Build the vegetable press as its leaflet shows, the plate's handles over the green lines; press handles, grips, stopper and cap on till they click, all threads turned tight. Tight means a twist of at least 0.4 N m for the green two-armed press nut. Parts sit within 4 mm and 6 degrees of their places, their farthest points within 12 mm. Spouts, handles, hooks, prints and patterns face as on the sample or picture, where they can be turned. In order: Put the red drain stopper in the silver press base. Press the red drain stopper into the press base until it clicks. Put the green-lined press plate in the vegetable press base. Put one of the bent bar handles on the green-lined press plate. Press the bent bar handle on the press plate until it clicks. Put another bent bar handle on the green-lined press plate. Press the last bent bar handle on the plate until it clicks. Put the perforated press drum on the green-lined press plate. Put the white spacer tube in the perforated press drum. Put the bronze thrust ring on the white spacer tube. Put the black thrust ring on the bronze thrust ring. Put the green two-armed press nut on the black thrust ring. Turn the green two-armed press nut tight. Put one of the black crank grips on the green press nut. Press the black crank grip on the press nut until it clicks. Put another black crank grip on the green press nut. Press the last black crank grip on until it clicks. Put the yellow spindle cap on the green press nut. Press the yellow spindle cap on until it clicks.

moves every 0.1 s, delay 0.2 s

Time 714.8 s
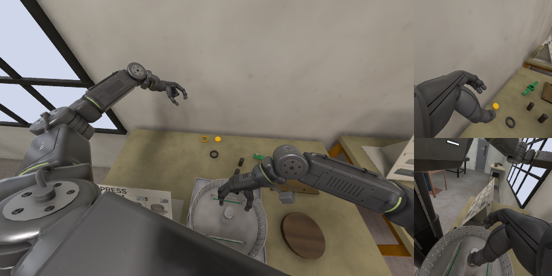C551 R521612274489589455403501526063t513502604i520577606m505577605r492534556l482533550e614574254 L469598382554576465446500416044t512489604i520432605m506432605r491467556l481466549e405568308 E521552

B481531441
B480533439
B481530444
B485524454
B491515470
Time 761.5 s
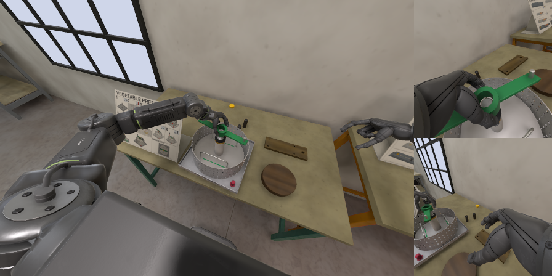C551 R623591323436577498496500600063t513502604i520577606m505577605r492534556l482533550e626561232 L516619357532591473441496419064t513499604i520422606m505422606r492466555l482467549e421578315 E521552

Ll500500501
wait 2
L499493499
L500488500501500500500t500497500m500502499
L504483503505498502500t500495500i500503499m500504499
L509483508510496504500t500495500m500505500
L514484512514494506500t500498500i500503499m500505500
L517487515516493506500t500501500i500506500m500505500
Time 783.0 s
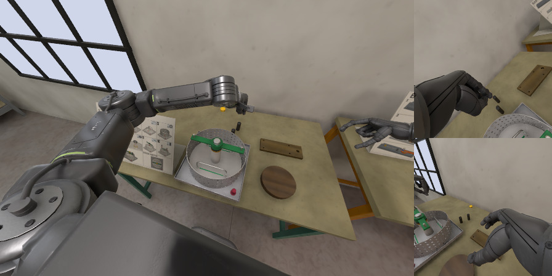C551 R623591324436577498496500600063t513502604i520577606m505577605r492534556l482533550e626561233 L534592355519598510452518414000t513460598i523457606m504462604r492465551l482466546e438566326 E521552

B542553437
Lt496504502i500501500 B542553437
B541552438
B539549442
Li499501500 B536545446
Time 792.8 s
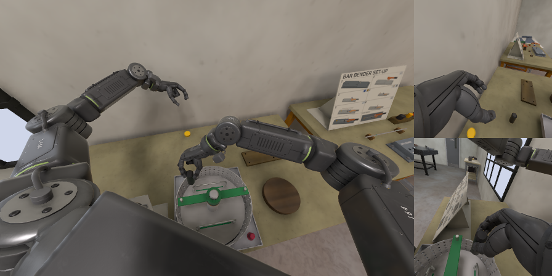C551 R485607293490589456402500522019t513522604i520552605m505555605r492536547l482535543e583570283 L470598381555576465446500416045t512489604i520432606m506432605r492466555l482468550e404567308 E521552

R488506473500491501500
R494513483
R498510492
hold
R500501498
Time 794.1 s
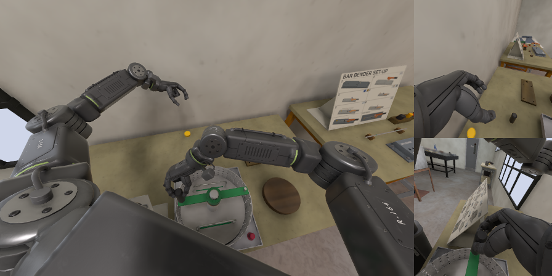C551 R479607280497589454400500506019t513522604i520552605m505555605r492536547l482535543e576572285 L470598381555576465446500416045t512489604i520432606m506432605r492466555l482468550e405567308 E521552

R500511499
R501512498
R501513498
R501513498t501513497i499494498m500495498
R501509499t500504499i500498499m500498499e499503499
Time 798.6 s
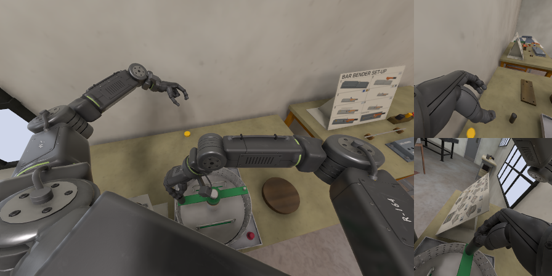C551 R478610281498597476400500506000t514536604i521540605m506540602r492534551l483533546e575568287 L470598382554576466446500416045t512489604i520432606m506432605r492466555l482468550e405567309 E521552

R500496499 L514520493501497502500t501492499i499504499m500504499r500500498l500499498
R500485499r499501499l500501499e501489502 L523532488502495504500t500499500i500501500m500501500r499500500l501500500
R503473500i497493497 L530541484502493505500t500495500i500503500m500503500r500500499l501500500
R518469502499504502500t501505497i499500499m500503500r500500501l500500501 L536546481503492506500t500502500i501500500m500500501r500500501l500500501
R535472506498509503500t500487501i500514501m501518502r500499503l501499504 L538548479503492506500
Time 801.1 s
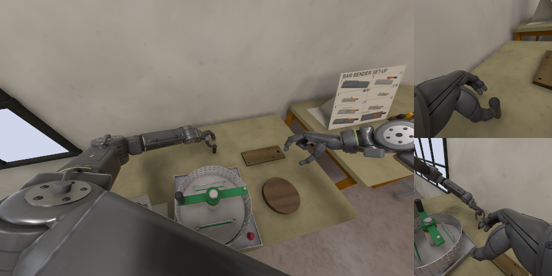C551 R573594308452585479448492585045t512511605i520568605m505568605r492534555l482533550e627560227 L506657365543589488474500404038t513486604i520435605m506435605r492466555l482467550e422593307 E521552

R565496516496518504500
R565496517496518503500
R565496517496519503500
R564496516496519503500
R558496515496517503500
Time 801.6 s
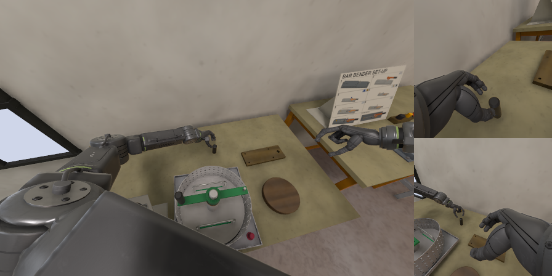C551 R600592316442581487473495596045t512511605i520568605m505568605r492534555l482533550e628559225 L506657365543589488474500404038t513486604i520435605m506435605r492466555l482467550e422593308 E521552

R548497512497514503500
R531498508498510502500 L499500499
hold
hold
hold
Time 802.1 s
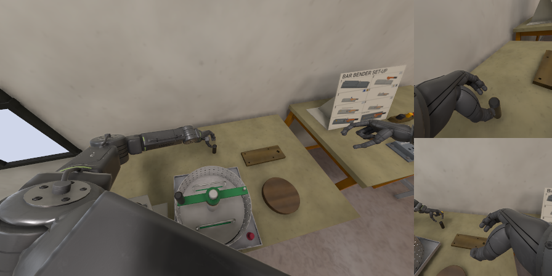C551 R623591322436577497495500600045t512511605i520568605m505568605r492534555l482533550e627559230 L506658365543589488474500404038t513486604i520435605m506435605r492466555l482467550e422593308 E521552

hold
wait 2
R498499500
R497499501 L499499500
hold
hold
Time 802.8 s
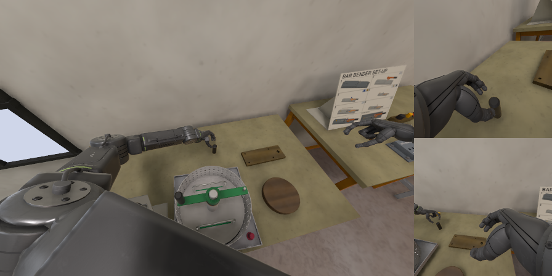C551 R624591322436577498497500600045t512511605i520568605m505568605r492534555l482533550e627559231 L506658365543589488474500404038t513486604i520435605m506435605r492466555l482467550e422593308 E521552

L499500500
hold
hold
L503505497
L507510496
L508514496
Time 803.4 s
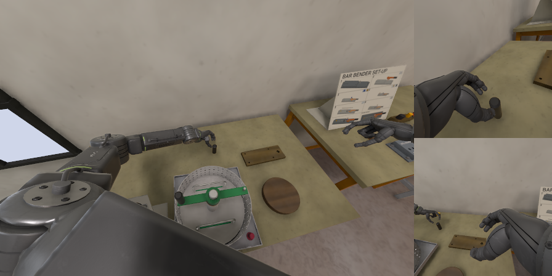C551 R623591323436577498497500600045t512511605i520568605m505568605r492534555l482533550e626559231 L506658365543589488474500404038t513486604i520435605m506435605r492466555l482467550e422593308 E521552

L507515496t500498500i500503500m500503500
L504515497t500495500i500505500m500505500
L503514497m500505500
R498499499 L502510498t500496500i500505500m500505500
L501505499t500497500i500505500m500505500
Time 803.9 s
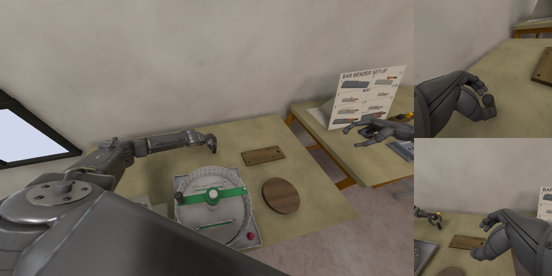C551 R623591323436577498497500600045t512511605i520568605m505568605r492534555l482533550e626559231 L509664364543589488474500404031t513483604i520439605m506439605r492466555l482467550e425596307 E521552

Lt500497500i500505500m500505500
L499500499t500497500i500505500m500505500
Lt499499500i500505500m500505500
Li499501500m500501500
Lt500493499i499502499m499503499r500500499l500500499
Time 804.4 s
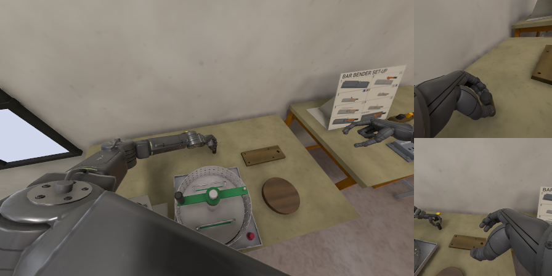C551 R623591323436577498497500600045t512511605i520568605m505568605r492534555l482533550e626559231 L509666364543589488474500404022t513480604i521445606m506445606r492466555l482467550e427597307 E521552

Lt501485496i499505498m499505497r500500497l501500498
L499496499t502483495i499507497m499507496
L499488499i499507498m500507497l501500498
L500477499t501484496i499509498m500508497r500500498l501500498
L500465496500501500500r500500498
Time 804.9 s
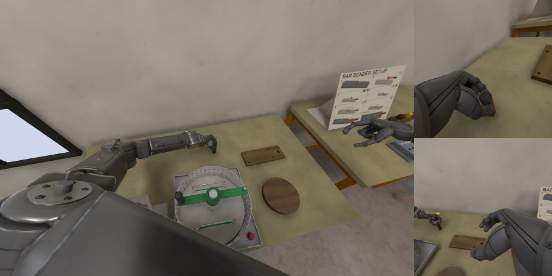C551 R623591323436577498497500600045t512511605i520568605m505568605r492534555l482533550e626559231 L509665364543589488474500404019t513478604i520446605m505446605r492466553l482467548e427597307 E521552

L502459490500503500500r500500498l500500498
L505458481500507500500e485480507
L508461472499513500500r500500498l500500498
L511462463499518500500
L514463456499521499500
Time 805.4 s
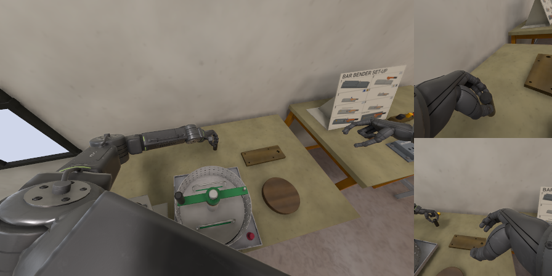C551 R623591323436577498497500600045t512511605i520568605m505568605r492534555l482533550e626559231 L511651360542590487470500405019t513478604i521446605m505446605r492467550l482467546e422593308 E521552

L515462450500523499500r500499498l500499499
L516461447500524499500
L517461445500524500500
L517461445499524500500
L518461445499524500500
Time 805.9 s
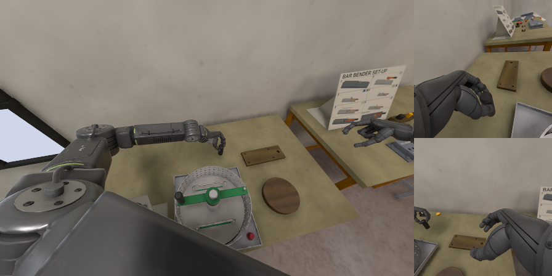C551 R623591323436577498497500600045t512511605i520568605m505568605r492534555l482533550e626559231 L516637344538589476446501416019t513478604i521446605m505446605r492466548l482466544e416584310 E521552

L518460446499524500500r499499499l500499499
L518460446499524500500e512485514
L517460445500524500500e516485515
L517461445500524500500
L517462446500524500500
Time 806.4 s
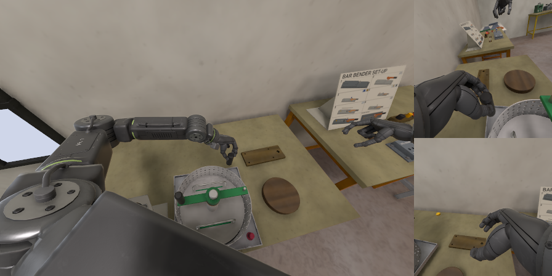C551 R623591323436577498497500600045t512511605i520568605m505568605r492534555l482533550e626559231 L524620320526590464419500441019t513478604i521446605m505446605r491465547l482465543e418578314 E521552

L517464448499524499500
L516468451499523499500
L514475456499520499500
L510489465499516500500
L506507477500510500500
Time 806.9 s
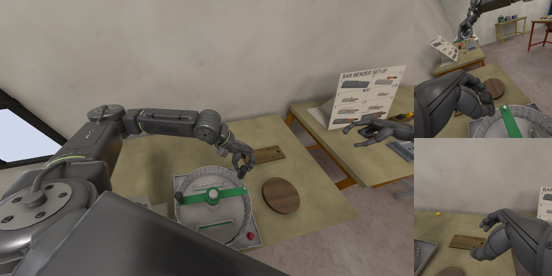C551 R623591323436577498497500600045t512511605i520568605m505568605r492534555l482533550e626559231 L531605299514590458405500470019t513478604i521446605m505446605r491465547l482465543e427574320 E521552

L502515488
L500513495500502500500
hold
hold
hold
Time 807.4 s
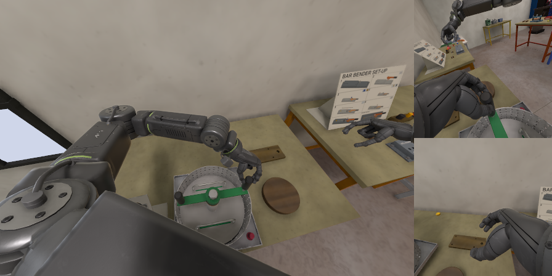C551 R623591323436577498497500600045t512511605i520568605m505568605r492534555l482533550e626559231 L534607291508589456402500481019t513478604i521446605m505446605r491465547l482465543e433575322 E521552

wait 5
L498499499
hold
hold
L499503499499500500500
L499506499
L499509499t502484495i498509497m500507498r500499500
L499510499
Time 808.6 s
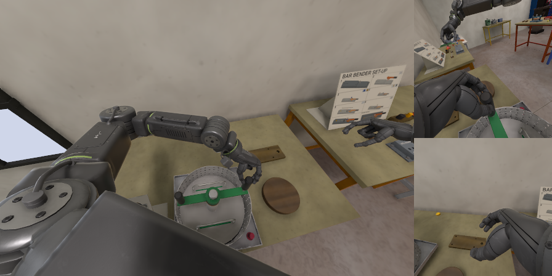C551 R623591323436577498497500600045t512511605i520568605m505568605r492534555l482533550e626559231 L534608291508589456402500481019t513478604i521446605m505446605r491465547l482465543e433576321 E521552

L499511499
L499512499
L499513499
L498512499t502488497i499507498m500506498
L498509499t501496499i500502499m500502499
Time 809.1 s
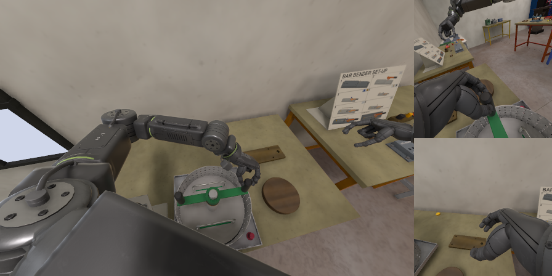C551 R623591323436577498497500600045t512511605i520568605m505568605r492534555l482533550e626559231 L534612291508589455402500481019t513478604i520446605m505446605r491464547l482465543e433578321 E521552

Lt500501500i500499500m500499500
L498501499t500501500i500499500
Lt500502500i500498500m500498500
Lt500502500i500498500m500497500
Lt500505500i500493500m500493500r500501501l500500501
Lt500504500m500493500r500502503
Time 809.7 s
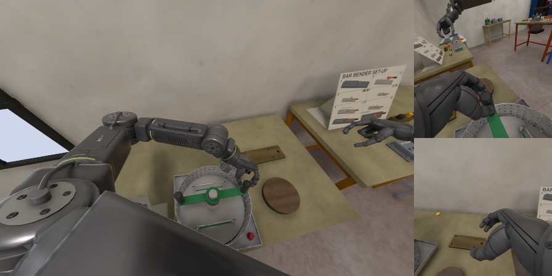C551 R623591323436577498497500600045t512511605i520568605m505568605r492534555l482533550e626559231 L534615291508589455402500481023t513480604i520444605m505444606r491464547l482465543e433580320 E521552

Lt500502500r500501505l500502504
Lm500498500l500501503
Lr500500502l501501504
Lr500500502l501501503
hold
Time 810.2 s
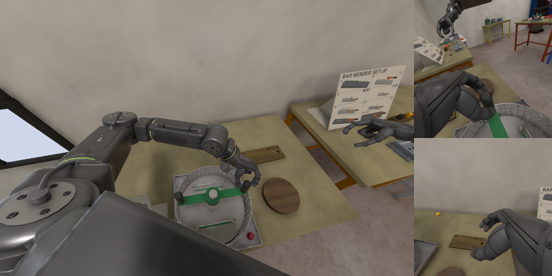C551 R623591323436577498497500600045t512511605i520568605m505568605r492534555l482533550e626559231 L534615291508589455402500481034t513484604i520437606m505437606r491466551l481467546e433580320 E521552

Lr500500502
Lr500500502l500500501
Ll500500501
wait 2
L498491499
L498483499
L499481497506500501500
L499484496513500502500t500498500i499504500m500503500
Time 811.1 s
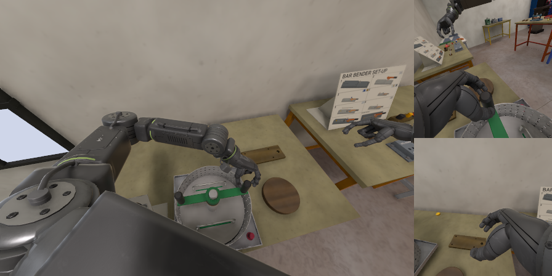C551 R623591323436577498497500600045t512511605i520568605m505568605r492534555l482533550e626559231 L534615291508589455402500481034t513484604i520437606m505437606r491466555l482467550e433580320 E521552

L500488495517500503500t500495500i499506500m500506500e514485509
L500490496517500502500i500506500
L500494497513500502500t500496500i500506500m500506500
Lt500496500i500506500m500506500
Li500506500m500506500
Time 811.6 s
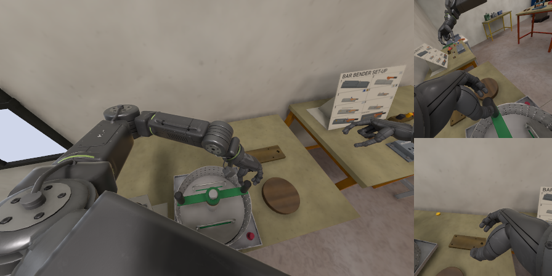C551 R623591323436577498497500600045t512511605i520568605m505568605r492534555l482533550e626559231 L534609291506595470402500481025t513480604i520443606m505442606r491466555l482467550e437575323 E521552

L498500499t500496500i500506500m500506500
R498499499 L498501499t500496500i500506500m500506500
Lt500496500i500506500m500506500
L499501499t500496500i500507499m500506499
L499501500t500496500m500506499
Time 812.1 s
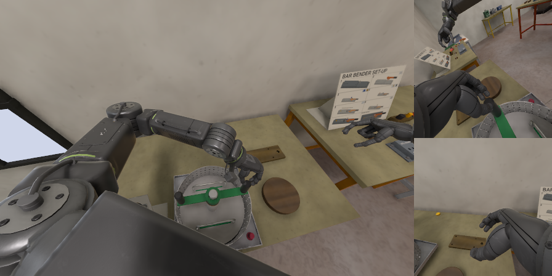C551 R623591323436577498497500600045t512511605i520568605m505568605r492534555l482533550e626559231 L534608290504597476402500481013t513476604i520450606m505450606r491466555l482467550e438574323 E521552

L499501500t500495500m500504500
L498502499t500495500i500501500
L498504499t500495500
L498507499t500495500
L498510499t500498499
